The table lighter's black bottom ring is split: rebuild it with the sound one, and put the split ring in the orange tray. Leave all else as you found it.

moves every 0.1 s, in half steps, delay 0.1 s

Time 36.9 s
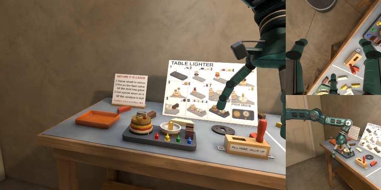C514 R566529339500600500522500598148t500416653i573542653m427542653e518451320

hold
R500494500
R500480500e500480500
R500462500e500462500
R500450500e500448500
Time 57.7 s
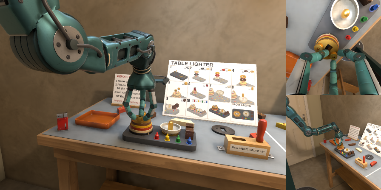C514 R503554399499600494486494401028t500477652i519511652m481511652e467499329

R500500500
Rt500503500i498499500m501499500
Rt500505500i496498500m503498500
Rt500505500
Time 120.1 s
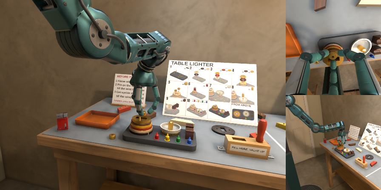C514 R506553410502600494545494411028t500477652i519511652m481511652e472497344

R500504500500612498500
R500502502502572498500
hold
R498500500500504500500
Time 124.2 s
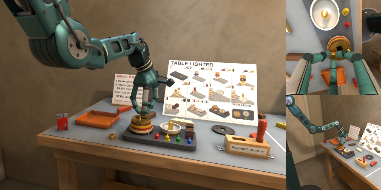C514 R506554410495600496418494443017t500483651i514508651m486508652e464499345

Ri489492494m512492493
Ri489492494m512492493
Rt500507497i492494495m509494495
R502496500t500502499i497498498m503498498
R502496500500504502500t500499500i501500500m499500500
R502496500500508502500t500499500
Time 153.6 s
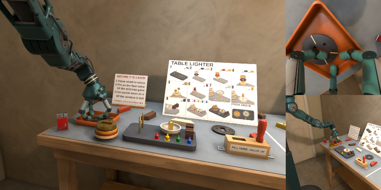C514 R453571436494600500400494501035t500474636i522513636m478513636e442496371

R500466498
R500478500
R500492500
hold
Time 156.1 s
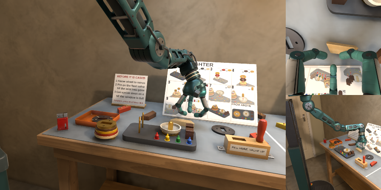C514 R563565433496600504427494568035t500474636i522513636m478513636e513497391

R496498499 B512499469
B508499480
R496498501 B503499492
R498498502500498500500
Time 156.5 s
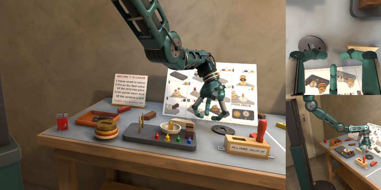C514 R574565428496600504432494573035t500474636i522513636m478513636e519497391

hold
hold
hold
R500502500
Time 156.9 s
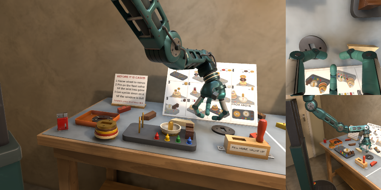C514 R573565428496600504431494573035t500474636i522513636m478513636e519497391

hold
hold
R500500500500498500500 B500500500
R508500501500484500500
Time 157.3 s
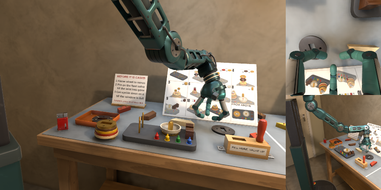C514 R573565428496600504432494573035t500474636i522513636m478513636e519497390

R516502502498468498500
R528506504498444498500
R536508505499426496500
R542506506499414496500
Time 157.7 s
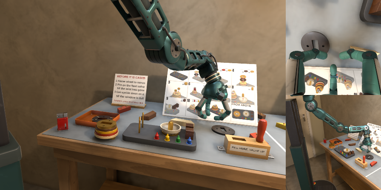C514 R577566428495600502414495550035t500474636i522513636m478513636e519498389

R544506507499410494500
R544506507501412494500
R540508506503418494500
R531506507503436494500
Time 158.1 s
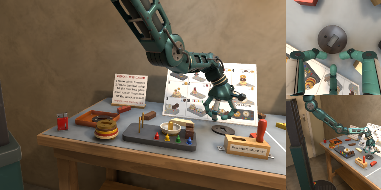C514 R586567430498600499400498491035t500474636i522513636m478513636e521500385

R522504503503456496500
R512502502502476498500
hold
hold
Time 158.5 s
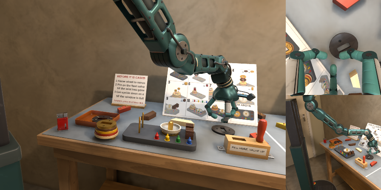C514 R590568430500600500407500464035t500474636i522513636m478513636e523499383

hold
hold
R500520502500502500500
R500538502
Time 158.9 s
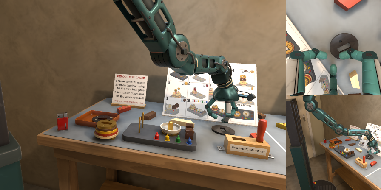C514 R590569430500600500407500464035t500474636i522513636m478513636e523499383

R500546500
R502538500
R500522500
hold
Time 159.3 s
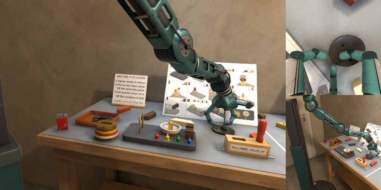C514 R590577431500600500406500465035t500474636i522513636m478513636e525495385

Ri501500501
R500502500m499500501
Rt500500501
Ri501501501
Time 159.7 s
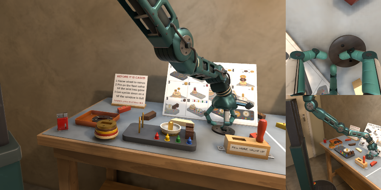C514 R590577431500600500406500465035t500474636i522513636m477513636e525495385

Rt500503501i498499501m502499501
Rt500505500i496498500m504498500
hold
Rt500504500i496497500m504497500
Rt500498500i501500500m502499500
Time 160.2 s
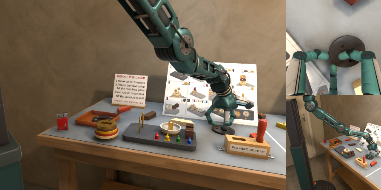C514 R590576431500600500406500465028t500478637i520512637m481511637e525495385

R498504500t500502498i495497497m505497497
Rt500506495i490494493m509495493
Rt500510494i486492491m513492491
Rt500508495
R500496498
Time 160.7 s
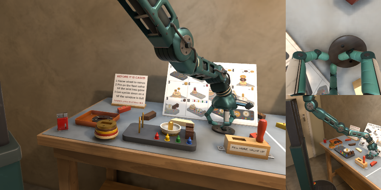C514 R590577431500600500406500465026t500480635i520511635m483510635e525495385

R498490498
R500482500
R500480502
R500486500
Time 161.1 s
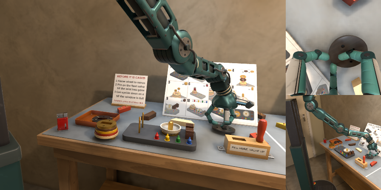C514 R590575431500600500406500465025t500480635i520511635m483510636e524497384

hold
hold
hold
R502494500
R500482500e502480502
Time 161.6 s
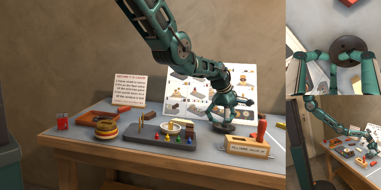C514 R590574430500600500406500465025t500480635i520511635m483510636e524498384

R500464500e502460502
R500450502e500450502
R498448500e498456500
R498450500e498458500
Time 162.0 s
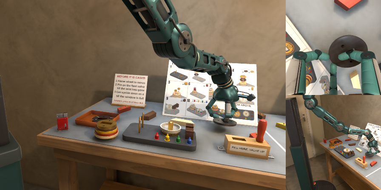C514 R590567431500600500406500465025t500480635i520511635m483510636e524492384

R500458500e502454500
R500474500e504462503
hold
hold
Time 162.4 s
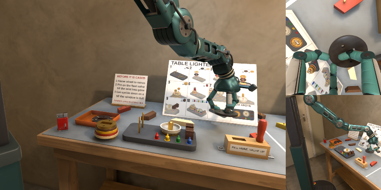C514 R590559431500600500406500465025t500480635i520511635m483510636e524482384

Ri487493493m512494492
Ri487493493m512495492
Ri487493493m512495491
Ri487493493m512495491 B497500504
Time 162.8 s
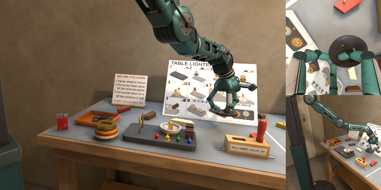C514 R590559431500600500406500465025t500480635i520511635m483510636e524483384

Ri487493493m512495491 B486500514
Ri487493493m512495491 B471499530
R494494497t500507496i487493493m512495491 B457498544
R488490496i487493493m512495491 B446497555
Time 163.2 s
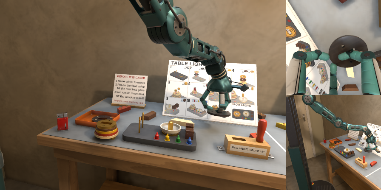C514 R580560433499600500409499459025t500480635i520511635m483510636e518483383

Ri487493493m512495491 B439497561
Ri487493493m513495491 B437497564
Ri487493493m513495491 B439497563
Ri487493493m513495491 B446497556
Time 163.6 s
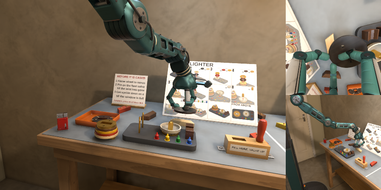C514 R543558432500600500417500444025t500480635i520511635m483510636e493483373

Ri487493493m513495491 B456498546
Ri487493493m513495491 B470499531
R504504503i487493493m513495491 B485500515
R508504503i487493493m513495491
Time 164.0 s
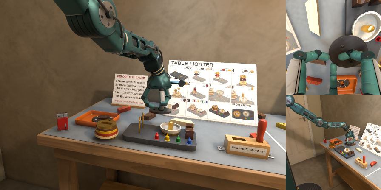C514 R519558427501600501424501435025t500480635i520511635m483510636e474483362

Ri487493493m513495491
Ri487493493m513495491
Ri487493493m513495491
Ri487493493m513496491
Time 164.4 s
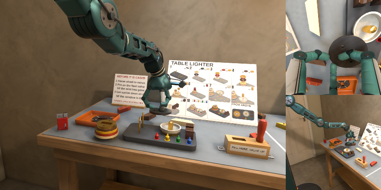C514 R521559429500600500424500435025t500480635i520511635m483510636e475483362

Ri487493493m513496491
Ri487493493m513496491
Ri487493493m513496491
Ri487493493m513496490
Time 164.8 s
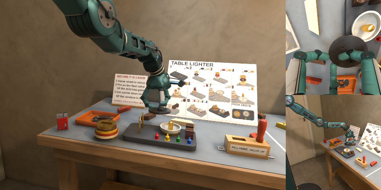C514 R520558428500600500424500435025t500480635i520511635m483510636e475483362

Ri487493493m513496490
R496498501503506505500i487493493m513496490
R484498510510518512500m513496491
R474496524520534525500m513496491
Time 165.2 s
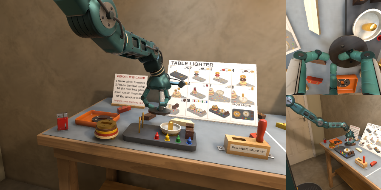C514 R519558429497600503421499439025t500480635i520511635m483510635e475483362

R462492541531552539500m513496491
R462484553539566548500m513496491
R465476559541574553500m513496491
R475468559540578555500i487493493m513496491
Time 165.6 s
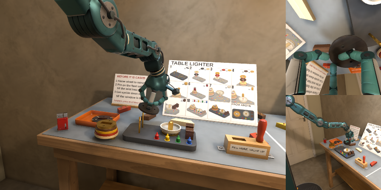C514 R511556440474591534405483475025t500480635i520511635m483510635e476483361

R487460561540578557500i487493493m513496491
R498458556538578556500i487493493m513496491
R512454552536580558500m513496491
R524456544534580558500m513496491
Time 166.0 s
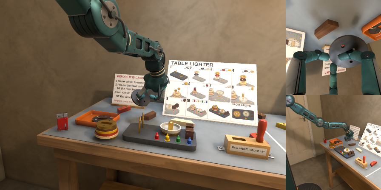C514 R510547453473565571417447517025t500480635i520511635m483510635e476483361

R535456538532580557500m513496491
R540460528530580559500m513497491
R550464518528582559500m513497491
R556472506525582560500i487493493m513497491
